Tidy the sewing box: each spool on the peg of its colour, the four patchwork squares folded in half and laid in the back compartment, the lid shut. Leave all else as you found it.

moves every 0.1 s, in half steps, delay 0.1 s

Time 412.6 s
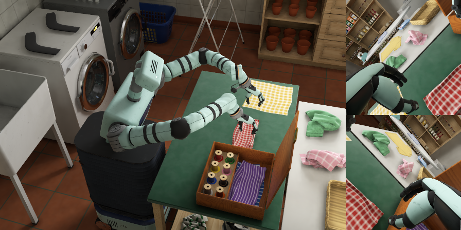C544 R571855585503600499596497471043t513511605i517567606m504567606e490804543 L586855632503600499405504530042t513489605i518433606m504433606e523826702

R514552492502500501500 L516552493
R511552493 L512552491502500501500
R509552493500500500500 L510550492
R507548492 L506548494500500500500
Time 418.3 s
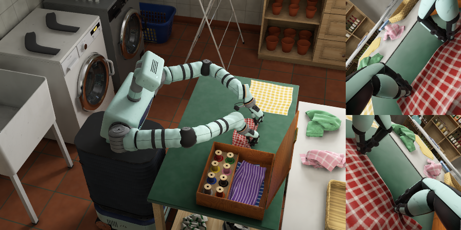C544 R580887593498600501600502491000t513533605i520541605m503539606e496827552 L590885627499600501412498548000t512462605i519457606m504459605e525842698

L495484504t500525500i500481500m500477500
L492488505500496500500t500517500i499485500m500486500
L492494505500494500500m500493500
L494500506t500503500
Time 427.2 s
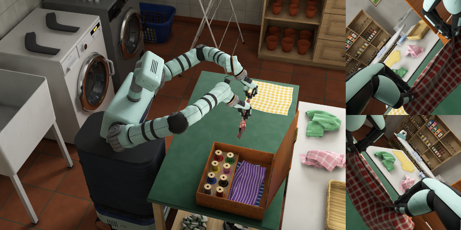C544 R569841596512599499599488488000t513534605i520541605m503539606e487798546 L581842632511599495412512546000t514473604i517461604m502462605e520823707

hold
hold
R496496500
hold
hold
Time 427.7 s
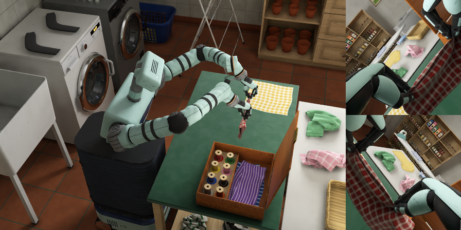C544 R569841596512599498599488488000t513534605i520541605m503539606e487798546 L581842632511599495412512546000t514473604i517461604m502462605e520823707

hold
hold
hold
R490476494499500495500 L489474496498500496500
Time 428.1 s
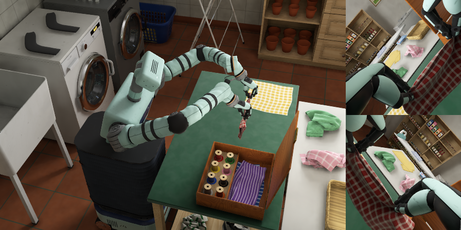C544 R569842596512599498599488488000t513534605i520541605m503539606e487798546 L581842632511599495412512546000t514473604i517461604m502462605e520823707

R481458489500502493500 L482454492496500495500
R475458480499502495500 L476454481498500496500
R472466469499500495500 L472464472498500496500
R471474455 L472474458498500496500
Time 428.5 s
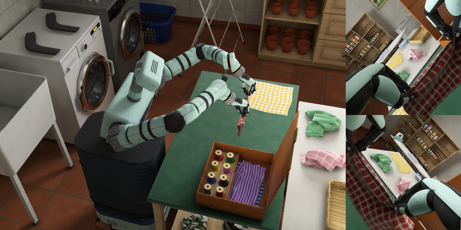C544 R565834593516599497598484487000t513534605i520541605m503539606e484793543 L577834629514599493412516546000t514473604i517461604m502462605e520821706

R467482446501500498500 L469480447
R467488441 L467486441499500497500
R467492441498500499500 L467492441
R469496442498500499500 L469496442
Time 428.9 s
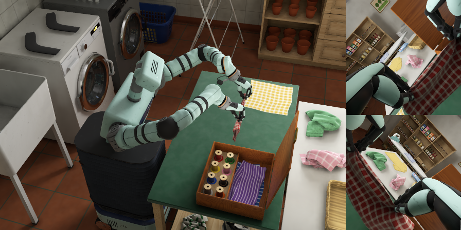C544 R559831581518598498597482487000t513534605i520541605m503539606e478790531 L571831617516598492413518545000t514473604i517461604m502462605e523818700

R471496443 L470496445
R473498444500500500500 L472498446498500499500
R475498448 L473496447
R477496452 L476496451
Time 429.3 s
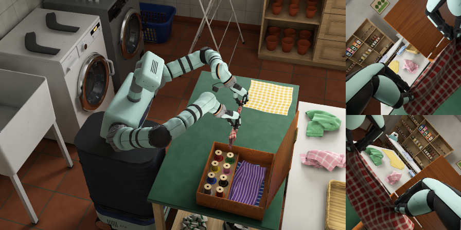C544 R553831569519598497597481487000t513534605i520541605m503539606e470790519 L565831605516598491413519545000t514473604i517461604m502462605e526816691

R481496458500500500500 L481496458499500497500
R488498477 L488498474
R495498492
hold
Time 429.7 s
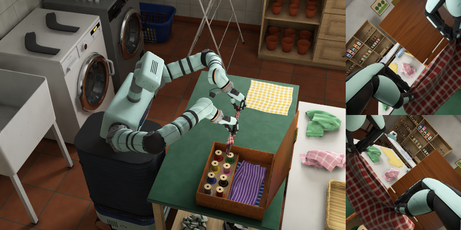C544 R550831561520598498597480488000t513534605i520541605m503539606e465791512 L562831597518598491413520545000t514473604i517461604m502462605e528815683

hold
hold
L497496501
hold
B500497500
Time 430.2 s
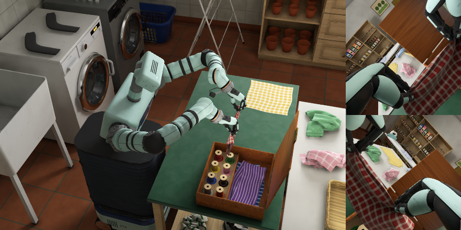C544 R550831562519598498597481487000t513534605i520541605m503539606e465791512 L562831597518598491413520545000t514473604i517461604m502462605e528815683

B501486500
B501471500
B502458500
B503450500
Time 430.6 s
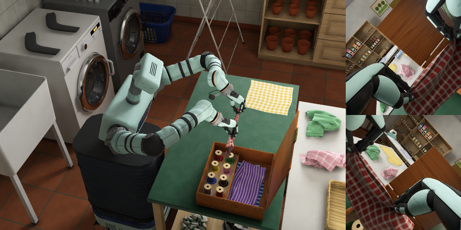C544 R548831555519598497597481488000t513534605i520541605m503539606e463791506 L560831590517598490413520545000t514473604i517461604m502462605e526815677

B503445499
B502445499
B502451500
B502461500
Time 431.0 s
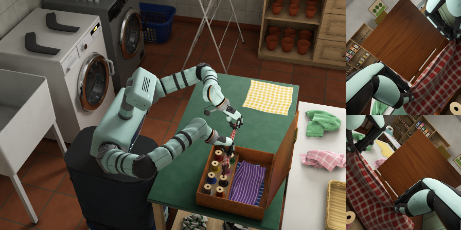C544 R541832529519598498597481487000t513534605i520541605m503539606e457791483 L554831564518598491413520545000t514473604i517461604m502462605e520815654

B501473499
B500488499
hold
hold
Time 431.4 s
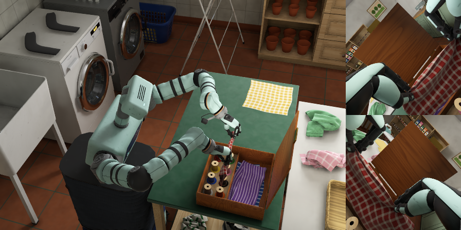C544 R539832519519598498597481487000t513534605i520541605m503539606e454790472 L551831555518598491413520545000t514473604i517461604m502462605e517815642

R498496503
hold
hold
hold
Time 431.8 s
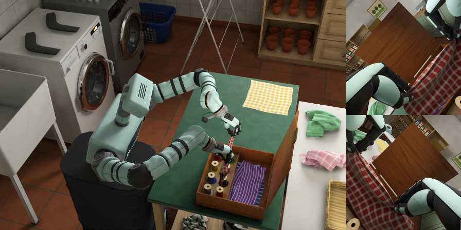C544 R539831520519598497597481487000t513534605i520541605m503539606e454791472 L551831556517598491413520545000t514473604i517461604m502462605e517815642

hold
hold
hold
hold
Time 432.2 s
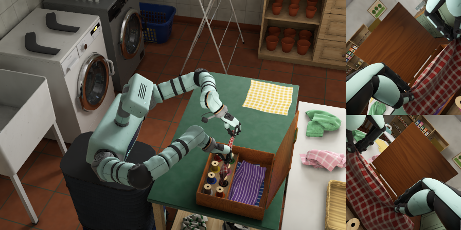C544 R539831521519598497597481487000t513534605i520541605m503539606e454791472 L551831556517598491413520545000t514473604i517461604m502462605e517815642

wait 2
R498512499 L498512499
R499530497 L498530499
R502536497 L501536498
R507536497 L507536497
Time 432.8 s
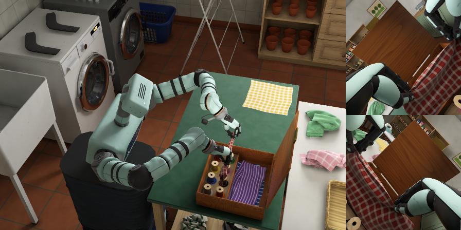C544 R539835520519598497597481487000t513534605i520541605m503539606e455792471 L551835556518598491413520545000t514473604i517461604m502462605e517817642

R512536495499498497500 L512536495
R517534494499498495500 L517536494498500496500
R526534492500500493500 L525534494497500493500
R529536490501500491500 L530534492498500492500
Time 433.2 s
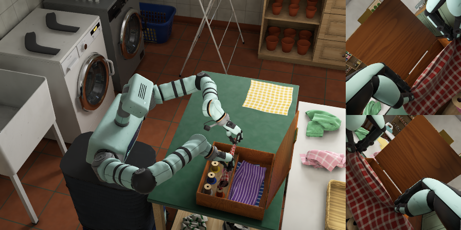C544 R542844519521598497597479488000t513534605i520541605m503539606e457796470 L554844555518598490413521545000t514473604i517461604m502462605e518822642

R529536490499500490500 L531536491496500491500
R529534490499500490500 L531536491496500491500
R529534490499500490500 L528534491495500492500
R528534489499500490500 L528534491495500492500
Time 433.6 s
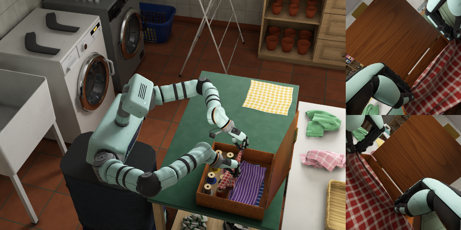C544 R550852517527596497595473488000t513534605i520541605m503539606e461802470 L562852552524596488415527544000t514473604i517461604m502462605e520829641

R526534492500500493500 L527534493496500491500
R525534494500500493500 L523534493497500493500
R521534492 L520532493496500495500
R518532492500500496500 L520532493498500496500
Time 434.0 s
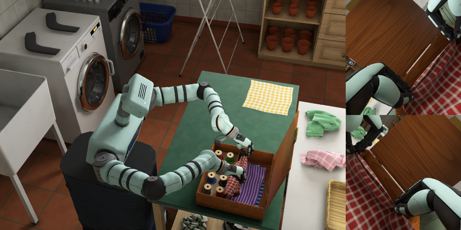C544 R557860515533594496594467488000t513534605i520541605m503539606e465809471 L569861550529595485416532544000t514473604i517461604m502462605e520836640

R517528494499500495500 L517530494499500495500
R515528495 L515528495
R517528494499500497500 L516528496
R520526493 L520526493498500496500
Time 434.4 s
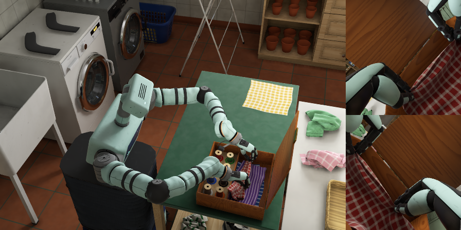C544 R561868513535594496593465489000t513534605i520541605m503539606e468815471 L573868549532594484417535543000t514473604i517461604m502462605e520841638

R520524493500500496500 L522522494
R518520492 L519520495
R516514493 L516516496
R515510495 L514510497
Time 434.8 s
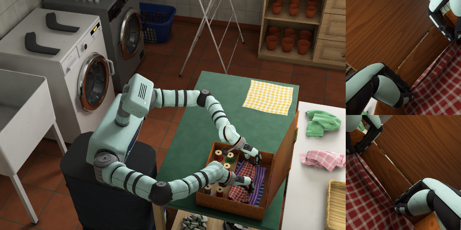C544 R566874512537593496592463488000t513534605i520541605m503539606e471820473 L579874547533593483418537543000t514473604i517461604m502462605e520845636

R512508495 L512506495
R509506496 L509504496
L505500499
L500498500
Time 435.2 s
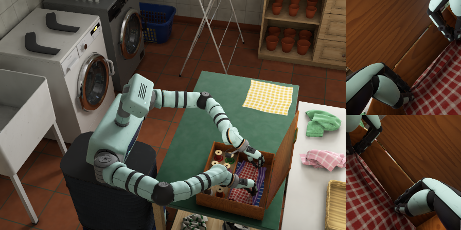C544 R570877510537593496592463488000t513534605i520541605m503539606e472823475 L582877546533593483418537543000t514473604i517461604m502462605e520846634

R497496501
hold
hold
R501502498 L497502501
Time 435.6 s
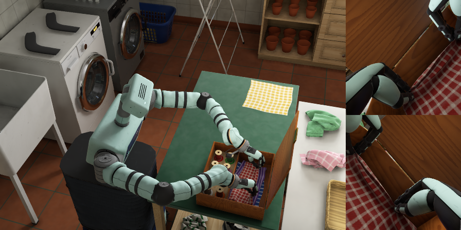C544 R570877511537593496592463488000t513534605i520541605m503539606e472823475 L582877546533593483418537543000t514473604i517461604m502462605e520847633

R507506497 L500506500e501500494
R508508498 L503506499
R505506499 L502504501
R504502498 L500504500
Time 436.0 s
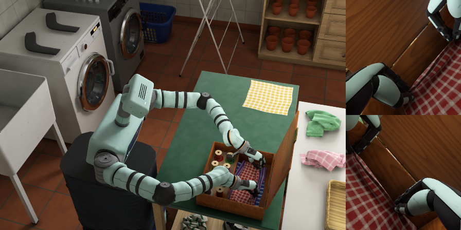C544 R572879510537593496592463488000t513534605i520541605m503539606e473824475 L583879546533593483418537543000t514473604i517461604m502462605e520846633

R501500498 L497502501
hold
R498498499
hold
hold
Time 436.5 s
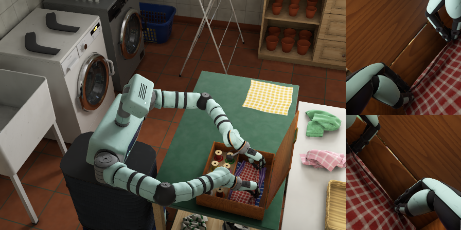C544 R573880510537593496592463488000t513534605i520541605m503539606e474825476 L583880546533593483418537543000t514473604i517461604m502462605e520847633

R497496501 Lt501481494m502506497
Rt501514494i497493497m500498497 Lt501486496i500505497m501501498
Rt500500498i499505500m500509499 Lt500496499i501493501m500491500
Rt500490499i499515501m500516499 Lt499504500i501485501m500484499
Rt500488500i499514500m500516500 Lt499506501i501484501m501484500
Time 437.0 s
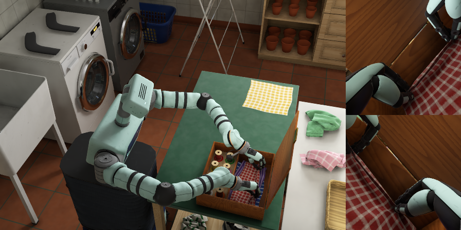C544 R573880510537593496592463488000t513534605i518543606m503541605e474825476 L583880546533593483418537543000t514471604i517459605m503459605e520847633

Rt500488500i499512499 Lt499508501i501486500
Rt500495500i499504499m500504500 Lt499504501i500495500m500496501
Lt500501500m500499500
Ri500499500
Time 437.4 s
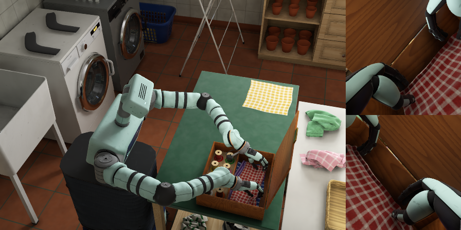C544 R573880510537593496592463488021t513522604i517557605m503556605e474825476 L583880546533593483418537543022t513478605i518443605m504444605e520847633

Li500501500
R495496501 L496496500
hold
R497494501 L497494501
R497492501 L497492501
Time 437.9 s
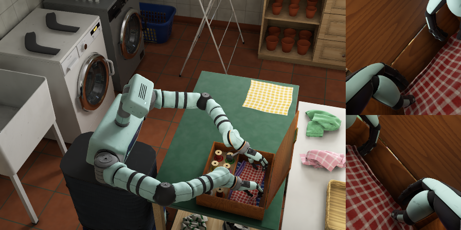C544 R572880510537593496592463488021t513523604i517556605m503556605e474825476 L583880546533593483418537543021t513477604i518444605m504444605e520847633

R497490501 L497490501
R496486500 L496486502
R495482501 L495482501
R493478503 L496476500
